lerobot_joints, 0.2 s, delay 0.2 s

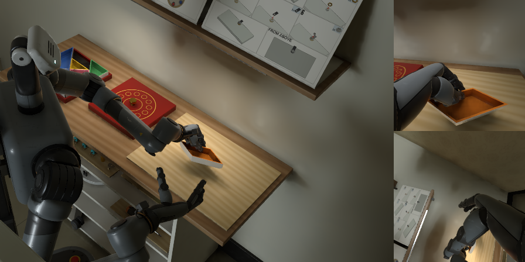R joints -30 18 54 140 -77 62 -113, 355 -317 406, 53 84 13, 82 -48 -31, 96, tips 17 -13 122, 29 106 123, 6 107 125, -18 107 121. L joints 46 30 -67 98 5 -88 139, 626 23 95, 44 -33 -84, -59 -81 1, 0, tips 16 -40 123, 24 -53 125, 6 -54 124, -13 -41 59. Torso joints 660. Base. Camera -78 -1035 1399, 39 61 -69, 89 -44 12
{"right_j1.pos": -29.6, "right_j2.pos": 17.7, "right_j3.pos": 53.9, "right_j4.pos": 140.0, "right_j5.pos": -76.9, "right_j6.pos": 61.9, "right_j7.pos": -113.3, "right_grip.pos": 100, "right_thumb_x.pos": 16.8, "right_thumb_y.pos": -12.7, "right_thumb_z.pos": 121.9, "right_index_x.pos": 29.1, "right_index_y.pos": 106.0, "right_index_z.pos": 123.5, "right_middle_x.pos": 5.6, "right_middle_y.pos": 107.0, "right_middle_z.pos": 124.6, "right_ring_x.pos": -18.0, "right_ring_y.pos": 106.8, "right_ring_z.pos": 121.1, "left_j1.pos": 45.7, "left_j2.pos": 29.9, "left_j3.pos": -66.7, "left_j4.pos": 98.5, "left_j5.pos": 5.4, "left_j6.pos": -87.9, "left_j7.pos": 139.0, "left_grip.pos": 0, "left_thumb_x.pos": 15.9, "left_thumb_y.pos": -39.9, "left_thumb_z.pos": 123.1, "left_index_x.pos": 24.0, "left_index_y.pos": -52.8, "left_index_z.pos": 124.9, "left_middle_x.pos": 5.6, "left_middle_y.pos": -54.0, "left_middle_z.pos": 123.9, "left_ring_x.pos": -13.3, "left_ring_y.pos": -40.5, "left_ring_z.pos": 59.3, "t1.pos": 659.9, "forward.pos": 0.0, "left.pos": 0.0, "turn_left.pos": 0.0}

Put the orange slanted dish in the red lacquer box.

{"right_j1.pos": -29.6, "right_j2.pos": 17.6, "right_j3.pos": 53.9, "right_j4.pos": 139.9, "right_j5.pos": -76.9, "right_j6.pos": 61.9, "right_j7.pos": -113.4, "right_grip.pos": 100, "right_thumb_x.pos": 16.8, "right_thumb_y.pos": -12.7, "right_thumb_z.pos": 121.9, "right_index_x.pos": 29.1, "right_index_y.pos": 105.9, "right_index_z.pos": 123.5, "right_middle_x.pos": 5.6, "right_middle_y.pos": 107.0, "right_middle_z.pos": 124.6, "right_ring_x.pos": -18.0, "right_ring_y.pos": 106.8, "right_ring_z.pos": 121.1, "left_j1.pos": 46.4, "left_j2.pos": 39.5, "left_j3.pos": -67.6, "left_j4.pos": 101.7, "left_j5.pos": 11.3, "left_j6.pos": -66.0, "left_j7.pos": 124.8, "left_grip.pos": 0, "left_thumb_x.pos": 23.8, "left_thumb_y.pos": -78.4, "left_thumb_z.pos": 100.3, "left_index_x.pos": 22.0, "left_index_y.pos": -31.6, "left_index_z.pos": 114.5, "left_middle_x.pos": 5.6, "left_middle_y.pos": -37.5, "left_middle_z.pos": 114.4, "left_ring_x.pos": -13.3, "left_ring_y.pos": -41.9, "left_ring_z.pos": 57.3, "t1.pos": 660.0, "forward.pos": 0.0, "left.pos": 0.1, "turn_left.pos": 0.0}
